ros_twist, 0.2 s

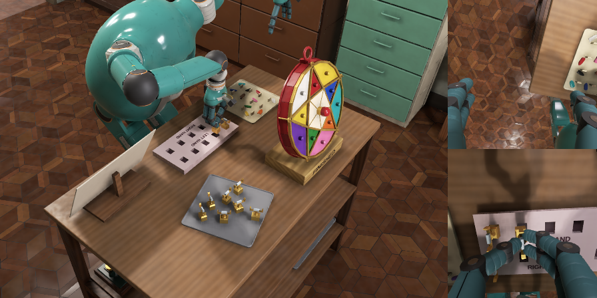R 382 -143 84, 0 1 -100, -15 -99 -1, 0, tips 0 -9 145, 12 8 147, -12 8 147. L 362 379 211, 1 0 -100, 0 -100 0, 126, tips 0 75 145, 12 -74 147, -12 -74 147. Base. Camera 994 -1187 1090, -35 64 -68, 87 50 2

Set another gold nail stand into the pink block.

right_twist: {linear: {x: -0.002, y: 0.000, z: -0.023}, angular: {x: -0.24, y: 0.01, z: -0.09}}
right_gripper: {position: 0.000}
right_thumb: {thumb_x: 0.000, thumb_y: 0.000, thumb_z: 0.000}
right_index: {index_x: 0.000, index_y: 0.000, index_z: 0.000}
right_middle: {middle_x: 0.000, middle_y: 0.000, middle_z: 0.000}
left_twist: {linear: {x: 0.000, y: 0.000, z: 0.000}, angular: {x: 0.00, y: 0.00, z: 0.00}}
left_gripper: {position: 0.126}
left_thumb: {thumb_x: 0.000, thumb_y: 0.000, thumb_z: 0.000}
left_index: {index_x: 0.000, index_y: 0.000, index_z: 0.000}
left_middle: {middle_x: 0.000, middle_y: 0.000, middle_z: 0.000}
cmd_vel: {linear: {x: 0.000, y: 0.000}, angular: {z: 0.00}}
